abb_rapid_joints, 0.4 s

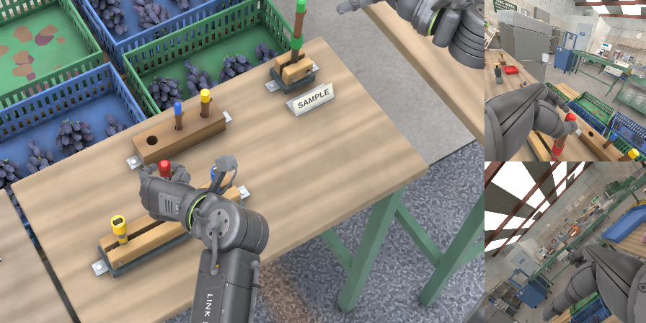R joints 41 65 -39 141 3 -62 157, 520 -187 451, 73 68 -5, 68 -73 1, 81, tips 13 -10 103, 18 89 104, 3 90 105, -11 90 102, -24 88 86. L joints 38 36 -53 113 2 -67 125, 595 102 228, 56 -59 -59, -72 -69 0, 10, tips 14 -24 104, 13 -56 105, 6 -38 53, -8 -36 47, -18 -33 44. Torso joints 800. Camera 149 473 1238, 31 -39 -87, -76 -65 2
T_ROB_R: MoveAbsJ [40.8,64.9,-38.7,141.2,3.4,-62.1,157.0], vmax, fine, tool0;
T_ROB_R: g_MoveTo 80.6;
T_ROB_R: Set_thumb [12.5,-10.3,103.3];
T_ROB_R: Set_index [17.8,89.0,104.3];
T_ROB_R: Set_middle [3.3,89.6,105.3];
T_ROB_R: Set_ring [-10.6,89.9,102.2];
T_ROB_R: Set_little [-23.6,87.8,85.8];
T_ROB_L: MoveAbsJ [38.5,36.4,-52.8,112.6,2.1,-67.4,125.0], vmax, fine, tool0;
T_ROB_L: g_MoveTo 9.9;
T_ROB_L: Set_thumb [14.0,-24.5,104.5];
T_ROB_L: Set_index [13.4,-56.1,104.8];
T_ROB_L: Set_middle [5.5,-37.8,53.0];
T_ROB_L: Set_ring [-8.1,-35.7,47.0];
T_ROB_L: Set_little [-17.9,-33.4,44.0];
Set_torso [799.7];

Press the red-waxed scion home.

T_ROB_L: MoveAbsJ [39.3,35.2,-52.5,115.6,2.4,-71.7,124.3], vmax, fine, tool0;
T_ROB_L: g_MoveTo 15.0;
T_ROB_L: Set_thumb [13.0,-19.6,104.5];
T_ROB_L: Set_index [12.4,-58.9,104.9];
T_ROB_L: Set_middle [5.5,-36.6,59.3];
T_ROB_L: Set_ring [-8.1,-34.7,50.0];
T_ROB_L: Set_little [-18.0,-32.4,48.1];
